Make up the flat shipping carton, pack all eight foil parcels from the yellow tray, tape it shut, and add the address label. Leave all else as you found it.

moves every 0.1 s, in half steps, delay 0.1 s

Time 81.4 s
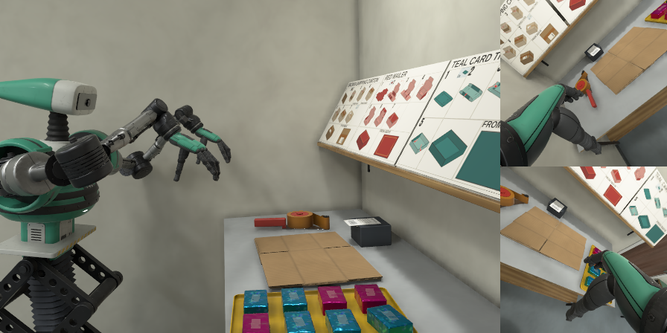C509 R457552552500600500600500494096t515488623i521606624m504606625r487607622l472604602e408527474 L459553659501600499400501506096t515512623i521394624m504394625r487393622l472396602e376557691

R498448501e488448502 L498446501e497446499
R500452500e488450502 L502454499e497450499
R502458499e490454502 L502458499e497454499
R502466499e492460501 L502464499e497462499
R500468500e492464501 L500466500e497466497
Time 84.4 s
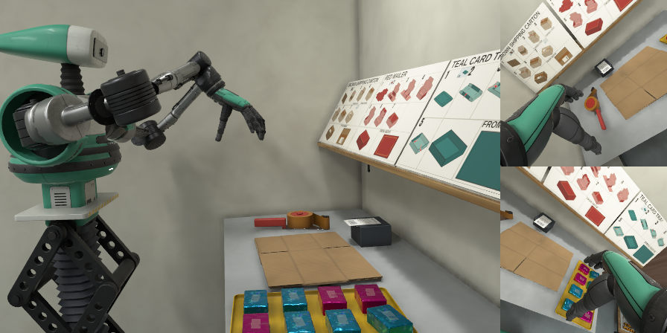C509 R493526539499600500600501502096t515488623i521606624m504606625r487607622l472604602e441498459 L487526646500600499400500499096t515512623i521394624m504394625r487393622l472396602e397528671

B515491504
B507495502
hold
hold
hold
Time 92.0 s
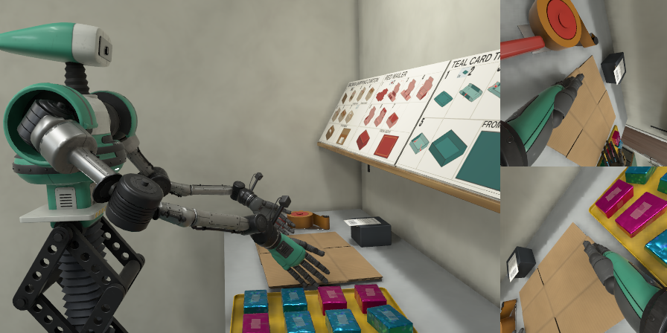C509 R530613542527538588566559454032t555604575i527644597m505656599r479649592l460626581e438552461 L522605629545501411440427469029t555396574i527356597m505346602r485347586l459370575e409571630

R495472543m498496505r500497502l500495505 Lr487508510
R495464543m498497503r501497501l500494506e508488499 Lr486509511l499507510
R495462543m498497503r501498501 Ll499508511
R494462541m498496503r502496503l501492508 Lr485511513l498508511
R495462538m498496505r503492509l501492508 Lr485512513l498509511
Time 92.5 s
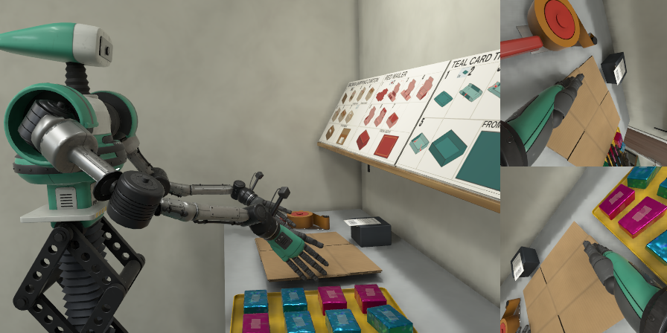C509 R530606544527539588566559454032t555604575i527644597m505656598r478652586l459629576e439549459 L522606629545503411440427467029t555396574i527356597m505346602r484347587l460372577e409571630

R493462539m498494506r504492510l501491510 Lr485512514l498508510
R495462532m498495506r504488514l501490512 L500518477r485513515l498510511
R496460518m498493507r504491513l501490513 L499518479r485514516
R497454520m498495506r504491513l501489513 L498516484r486517518l497510510
R494444534m497494506r504491512l501490512 L498514488r485517517l498510509
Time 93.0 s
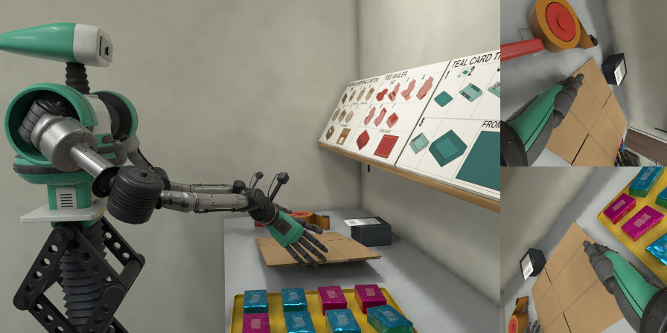C509 R530597545527538588566559454031t555604575i527644597m505655600r480650589l459627578e440546456 L522606630545503411440427467029t555396574i527356597m505346602r483350591l461376584e409571631

R492434548m497494506r504491511l501490512 L496514491r486516515l498509508
R491430555m496494506r504490512l501490512 L496510489r486516514
R491432561m496494506r504489512 L496510484r487516513l498505505
R493442556m496496504r503490511l500490510 L499508479
R495460538m495500501l501490509 Lr490512508l500501501
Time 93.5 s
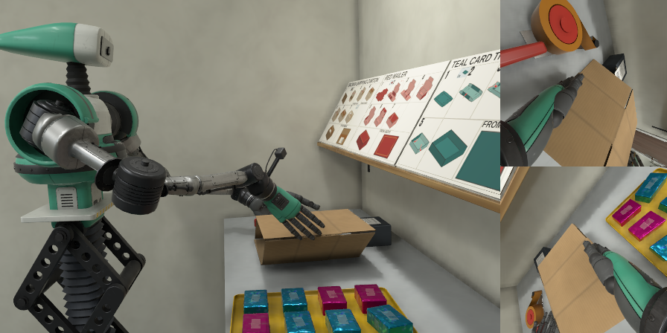C509 R529578553526537589567560456027t555603575i527644597m506647608r484644597l460620588e444541457 L522606632544500410439426471029t555396574i527356597m505346602r479359602l459385593e411569631

R496484523m495502499r501493507l501492507 L499506481r491512508
Rm494503498r501494506l500495505 Lr491511507l500499499
Rm494506494r500495505 Lr491508505l501497498
Rm493508492r500496505l500496504 Lr492507505l501496497
R497500516m493509491r499496504l500499501 L500506477r492507505l501496497
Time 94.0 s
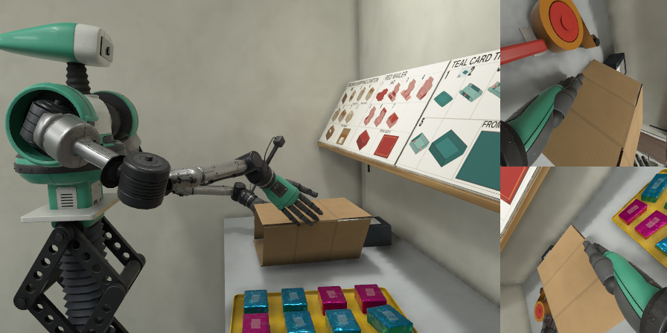C509 R528574556525536590567560457026t555603575i527644597m506645611r484642600l461617591e444540458 L522606632544498410439426472029t555396574i527356597m505346602r478360601l459383592e412569631

R496486534m493509491r499497503l500501500 L501504463r493506505l501495495
R495478549m498505494r498499501l499502498 L502504454r493506505l501497496
R496480553m503501499r499501499l499501498 L504504454r496503503l500498497
R495488549i500499501m505499501r499502499l499501499 L502504454r498502502l500498497
R496494540i500500499r500504496l499502497 L501504452r499501501
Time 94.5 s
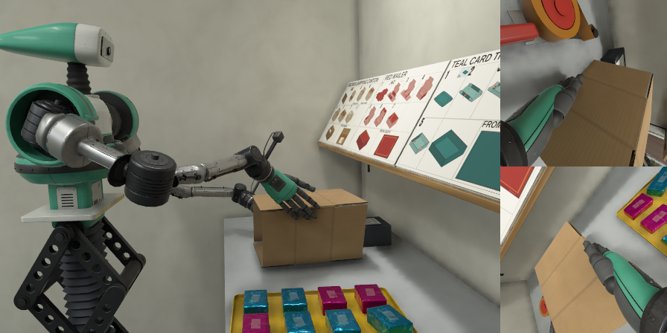C509 R527570565525534591567562458031t555603575i527644597m502654601r483641602l461618591e448540465 L523606624543497410440425474029t555396574i527356597m505346602r476362604l461380589e410572627

R496498534i500500499r500502498l499502497 L502502454r499502502
R496502536i500500499r500502497l500501498 L505502456r497501501
R496508542r500502497l500502497 L503502463489502500500r497500500
R497516544l499503496 L501502474478502500500r498499499
R496522542r500503496l499503495 L501502485471500498500r498499498
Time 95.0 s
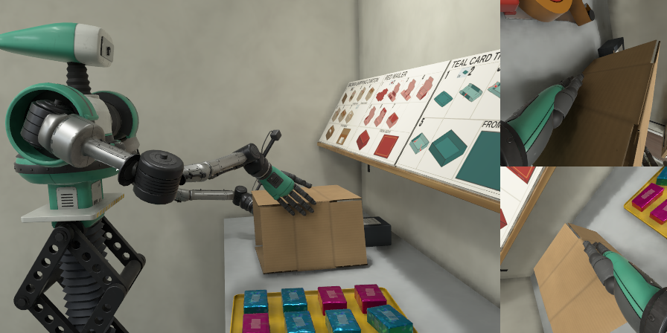C509 R526570576524534591567562459030t555603575i527643596m504653602r483643600l461620589e449541473 L523606614543492410439424478029t555396574i527356597m505346602r478361604l461379588e409574623

R497528537l499503495 L499504492467500497500r499498498l499498497
R497530531r499503496 L499504496465502498500r500498497
R496530525r499503496 L499504498467502497500r500497496
R499518509r499502495 L501504497476502498500r499497496
R501500491r499502495 L499502498r499495494
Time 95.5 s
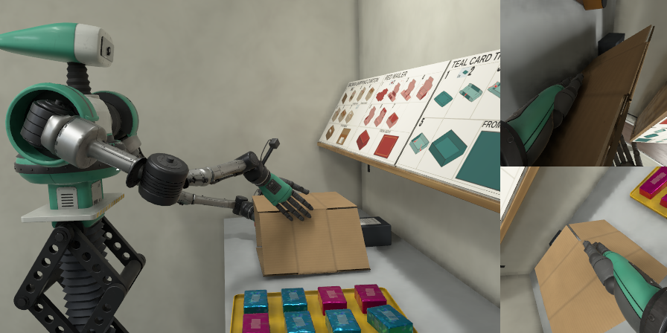C509 R525578584524534591567562459030t555603575i527643596m504653602r483645598l460621588e449544480 L523606614542467415437422499029t555396574i527356597m505346602r482359601l461379588e415572621

R505480462r499503494 L500500494505500502500r499495494
R508466435r500500501 L500498487520500503500r498495494
R508464418r500499502l500499500e494476427 L500498483531500503500r498494494
R508470414r501497504l500502497 L502500482536500504500r498494494
R510480417r500498502 L502504482536500506500
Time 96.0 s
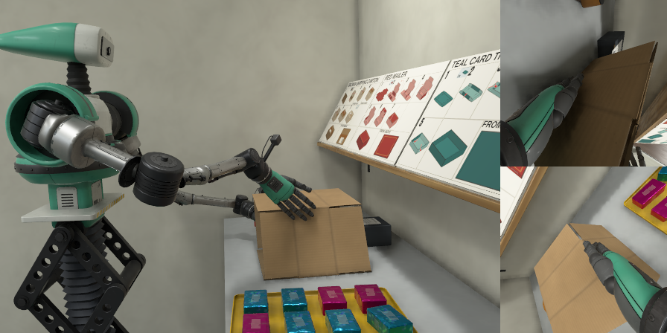C509 R527571569525534591567562459030t555603575i527643596m504653602r482646596l461620589e448540465 L524606611542480411438422488029t555396574i527356597m505346602r482357600l461379588e410574621

R509488428l499503497 L500506483538500505500e473504519
R506502449500498494500r500500501l499502497 L499504485532500499500e475504514
R502518476502498482500l499502497 L497496493520498486500r497495494
R499532492503496473500 L497488493512498476500r497495493
R498538494501494470500 L498480490512498470500r499498497
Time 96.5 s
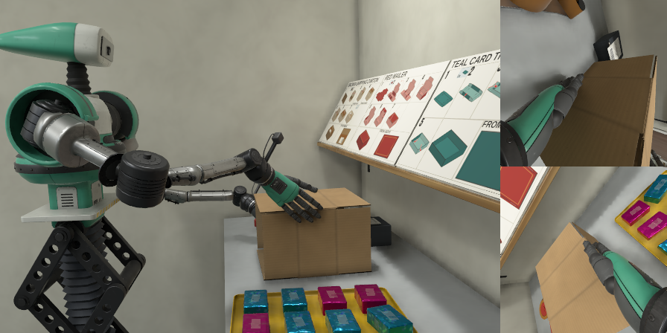C509 R528572555526531591572556460030t555603575i527643596m505653602r482645597l460623585e442542456 L524606607543502410435432467029t555396574i527356597m505346602r481352594l461379588e404577622

R495538493503494467500i500501500 L498478490511498468500r501501501
R493534498503494469500i500500501e457570510 L496480491510498469500r502501501
R494534500503494469500e430608535 L497482493510498469500r501500500
R498540494503496469500i500499501e410620557 L496482491510498469500e489508483
R499546485503498467500e417596559 L496480491511498466500r500499498e488506490
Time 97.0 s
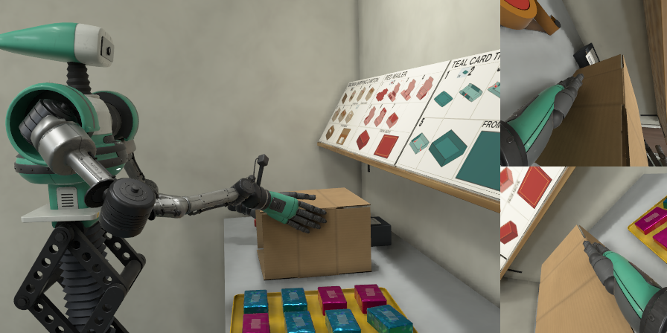C509 R527580555528522594587535466030t555603575i527644596m505653602r482645597l460623585e432557458 L523601605545499411420455460029t555396574i527356597m505346602r482355598l461379588e401579617

R500544487504498464500e440560546 L497480493511496466500r500498498e491504488
R498544490504496466500 L497482493511496466500e496504484
R497542493504496466500 L498482490511498466500r500499498e501504480
R497538493503496469500 L498482490510498469500r500499498e504502483
R498532494503498473500 L497482493509498473500e505500490
